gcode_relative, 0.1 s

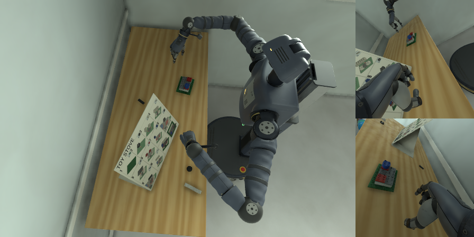R 524 -333 102, 0 0 -100, 50 86 0, 49, tips 15 3 124, 15 90 125, 6 44 74, -10 40 66, -21 39 60. L 380 238 92, 0 0 -100, -30 95 0, 13, tips 17 -27 106, 17 -67 108, 7 -43 74, -10 -40 66, -22 -39 60. Base. Camera 429 631 1186, 3 -43 -90, -99 -14 4

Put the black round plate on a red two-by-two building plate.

T1 G91 G1 X0.0 Y0.0 Z0.0 A0.0 B0.0 C0.0 S48.4
T2 G91 G1 X-3.3 Y21.9 Z-5.1 A0.1 B0.0 C-3.5 S13.3
